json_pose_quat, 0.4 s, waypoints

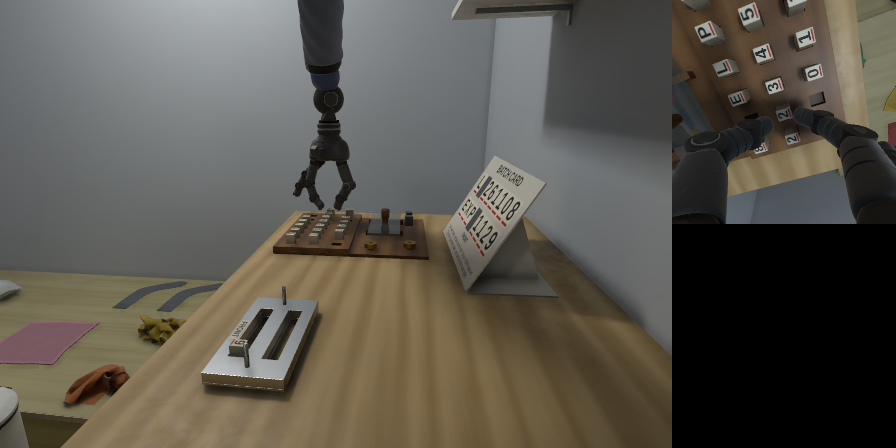R 798 -618 868, 0 0 -100, 34 94 0, 71, tips 0 -24 176, 15 20 178, -15 118 160. Base. Camera -299 -848 1122, 94 18 -27, 19 -98 -1
{"arm": {"position": [0.798, -0.618, 0.868], "rotation": [0.001, -0.172, -0.985, -0.002], "gripper": 0.071, "thumb": [0.000, -0.024, 0.176], "index": [0.015, 0.020, 0.178], "middle": [-0.015, 0.118, 0.160]}, "base": [0.000, 0.000, 0.000]}

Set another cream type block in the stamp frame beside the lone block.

{"arm": {"position": [0.796, -0.618, 0.849], "rotation": [0.000, -0.170, -0.985, -0.002], "thumb": [0.000, -0.025, 0.176], "middle": [-0.015, 0.119, 0.160]}}
